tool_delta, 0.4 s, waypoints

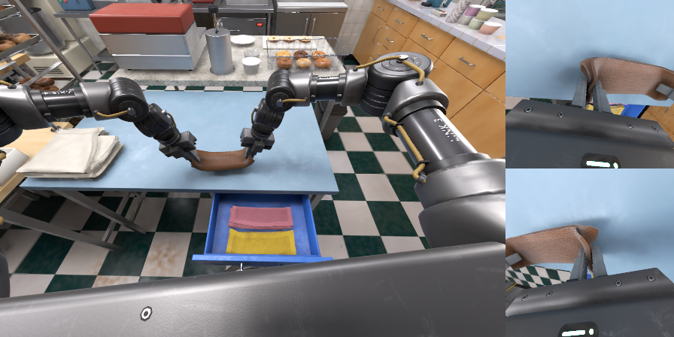R -13 510 430, -30 95 3, 95 30 12, 11. L -224 508 408, 29 95 9, 95 -30 8, 13. Base. Head -6 54. Camera 1421, 0 81 58, 100 0 0

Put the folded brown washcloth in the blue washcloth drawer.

R355572466495499507496 L365579516504496505495 B500500500 E500500
